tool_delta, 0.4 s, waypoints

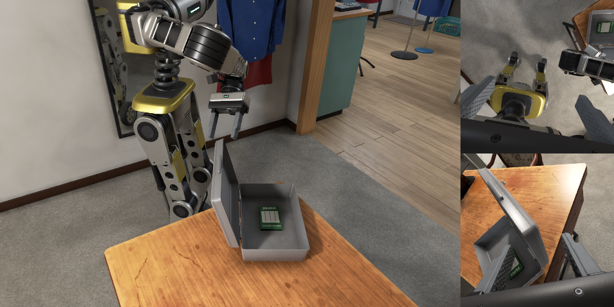R -23 493 806, -20 64 -74, -87 24 44, 65. L 32 131 1061, 0 100 0, -27 0 -96, 110. Camera 1465, 0 57 82, 100 0 0

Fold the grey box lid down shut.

R497488541501500490481 L500500500500500500500
